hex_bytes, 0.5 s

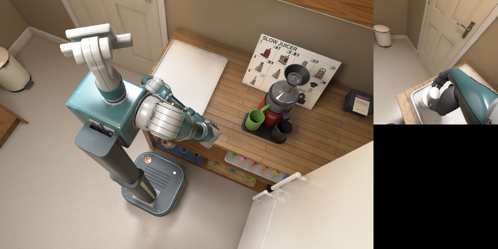R -224 1222 711, -24 97 -5, -19 1 98, 29, tips 15 23 124, 23 68 125, 6 67 125, -10 41 66, -22 39 60. Base. Camera 2151, 0 92 39, 100 0 0

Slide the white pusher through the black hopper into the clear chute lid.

800800800800800800B557FF7E68038017F68028008207F5800800800800800800800800800
